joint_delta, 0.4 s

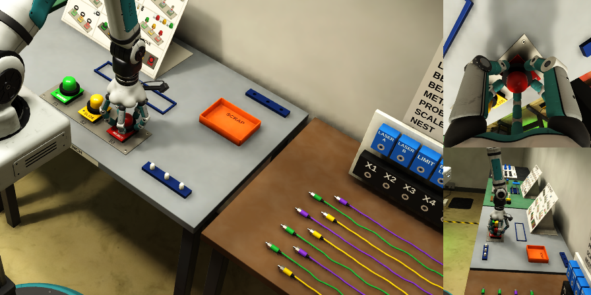R joints -9 52 115 0 14 -167, 488 68 47, -1 0 -100, -100 7 1, 54, tips 0 -35 147, 33 -11 147, 21 28 147, -20 29 147, -33 -11 147. Torso joints 881. Base. Camera -356 -773 1214, 59 36 -72, 63 -77 13

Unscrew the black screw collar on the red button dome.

R502494505509497484504t500497500i503499500m501502500r498502500l498499500 B500500500
